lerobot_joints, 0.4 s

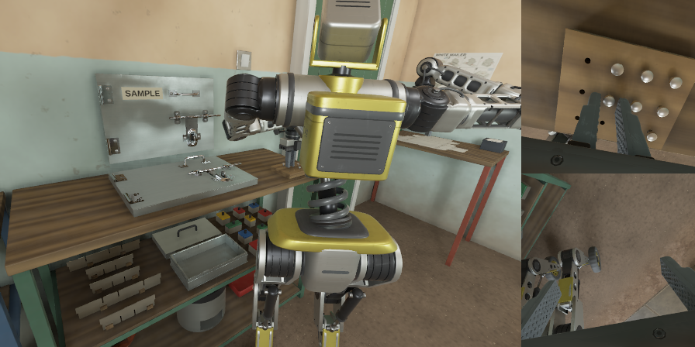R joints 120 89 -96 126 -75 109 -140, 292 -362 255, 0 0 -100, 0 -100 0, 110. L joints 63 11 -69 75 60 -97 96, 487 26 42, 0 0 -100, 63 -78 0, 18. Torso joints 382. Base. Camera -603 198 415, 93 -4 -36, -2 -100 6
{"right_j1.pos": 119.8, "right_j2.pos": 89.3, "right_j3.pos": -95.9, "right_j4.pos": 126.5, "right_j5.pos": -75.0, "right_j6.pos": 108.9, "right_j7.pos": -140.4, "right_grip.pos": 100, "left_j1.pos": 62.8, "left_j2.pos": 10.6, "left_j3.pos": -68.7, "left_j4.pos": 74.8, "left_j5.pos": 59.8, "left_j6.pos": -96.6, "left_j7.pos": 96.1, "left_grip.pos": 16, "t1.pos": 381.7, "forward.pos": 0.0, "left.pos": 0.0, "turn_left.pos": 0.0}

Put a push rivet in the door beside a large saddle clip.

{"right_j1.pos": 119.8, "right_j2.pos": 89.3, "right_j3.pos": -95.9, "right_j4.pos": 126.5, "right_j5.pos": -75.0, "right_j6.pos": 108.9, "right_j7.pos": -140.4, "right_grip.pos": 100, "left_j1.pos": 62.8, "left_j2.pos": 10.6, "left_j3.pos": -68.7, "left_j4.pos": 74.8, "left_j5.pos": 59.8, "left_j6.pos": -96.6, "left_j7.pos": 96.1, "left_grip.pos": 3, "t1.pos": 381.7, "forward.pos": -0.1, "left.pos": 0.1, "turn_left.pos": 0.0}
